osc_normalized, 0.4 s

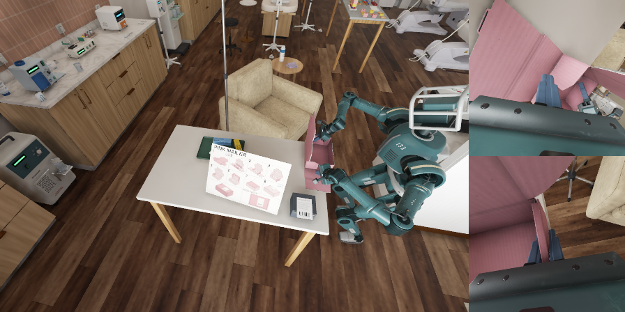R 503 -138 877, 55 -1 -84, -2 -100 1, 9. L 489 155 903, 20 -62 -76, 35 -68 64, 0. Base. Camera 826 972 1929, 13 -63 -76, -98 -20 0

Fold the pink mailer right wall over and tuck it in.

[0.000, 0.000, 0.000, 0.000, 0.000, 0.000, 0.86, -0.176, 0.316, 0.018, -0.013, 0.330, 0.041, 0.99, 0.000, 0.000, 0.000]
